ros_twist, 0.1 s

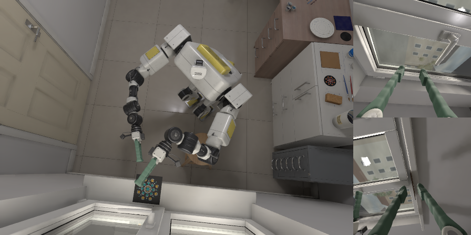R 823 198 1030, 50 87 0, 0 0 -100, 30. L 847 324 1343, 96 28 8, -8 -1 100, 44. Camera 706 385 2235, -17 -20 -96, -77 64 1

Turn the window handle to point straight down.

right_twist: {linear: {x: 0.000, y: 0.001, z: 0.000}, angular: {x: 0.00, y: 0.00, z: 0.00}}
right_gripper: {position: 0.030}
left_twist: {linear: {x: 0.059, y: 0.016, z: 0.240}, angular: {x: -0.04, y: 0.14, z: 0.36}}
left_gripper: {position: 0.046}
